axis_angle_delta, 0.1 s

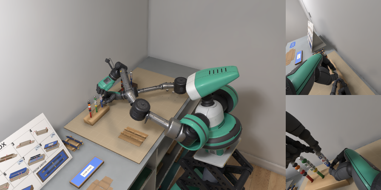R 722 265 77, 17 92 -36, 98 -18 1, 0, tips 16 37 124, 16 56 125, 7 45 63, -10 43 56, -22 42 51. L 721 271 171, 40 -2 -92, -6 -100 0, 0, tips 15 -36 125, 16 -59 126, 6 -44 73, -10 -40 65, -21 -39 59. Base. Camera -314 1120 1092, 51 -63 -58, -78 -63 1

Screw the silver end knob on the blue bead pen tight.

right position: 0.0 0.0 0.0; thumb: 0.2 1.6 -0.6; index: 0.3 -1.7 -0.7; middle: 0.0 0.0 0.0; ring: 0.0 0.0 0.0; little: 0.0 0.0 0.0
left position: 0.0 0.1 0.0; rotation: 0.00 0.00 -1.00 13.5; gripper: 0.0; thumb: 0.1 -1.1 -0.4; index: 0.2 1.2 -0.4; middle: 0.0 0.0 -0.3; ring: 0.0 0.0 -0.3; little: 0.1 0.0 -0.2
base: 0.0 0.0 0.0
